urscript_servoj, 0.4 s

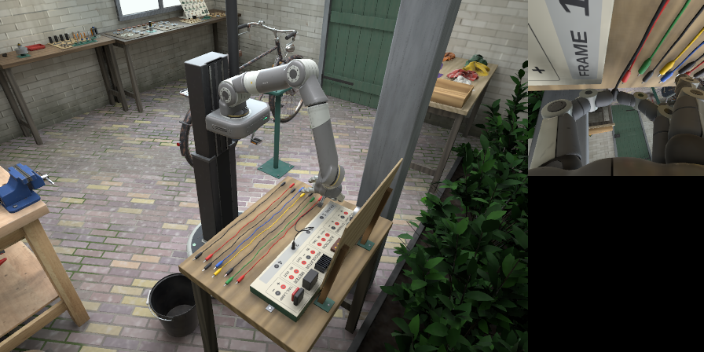R joints 5 60 -14 91 25 74 109, 565 -3 55, -21 54 -82, -98 -10 18, 5, tips 0 -17 158, 30 105 172, 0 11 160, -30 95 176. Torso joints 889. Base. Camera 973 -1177 1039, -43 68 -59, 84 54 1
servoj([0.0886, 1.0408, -0.2364, 1.5949, 0.4368, 1.2928, 1.8999])
rq_move(247)
set_thumb([0.000, -0.017, 0.158])
set_index([0.030, 0.105, 0.172])
set_middle([0.000, 0.011, 0.160])
set_ring([-0.030, 0.095, 0.176])
set_torso([0.889])
set_base([0.000, 0.000, 0.0000])

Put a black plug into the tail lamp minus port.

servoj([-0.0368, 0.8499, -0.3762, 1.6844, 0.3178, 1.2147, 1.9909])
rq_move(255)
set_thumb([0.000, -0.012, 0.155])
set_index([0.030, 0.103, 0.173])
set_middle([0.000, 0.003, 0.156])
set_ring([-0.030, 0.094, 0.176])
set_base([0.000, 0.000, -0.0001])
